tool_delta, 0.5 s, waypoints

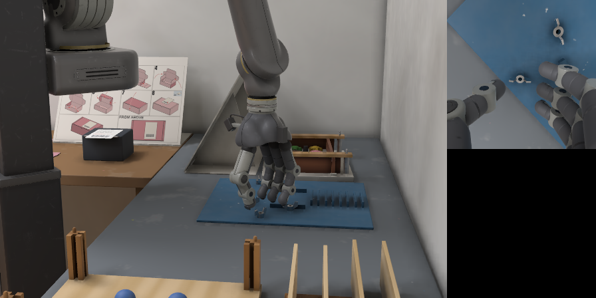R 76 398 1271, 0 100 0, 75 0 66, 42, tips 0 -34 176, 30 31 178, 0 31 178, -30 32 178. Base. Camera 453, 0 23 97, 100 1 0

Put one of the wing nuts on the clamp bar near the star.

R500497525500500500499t500501500i500500500m500500500r500500500 B500500500
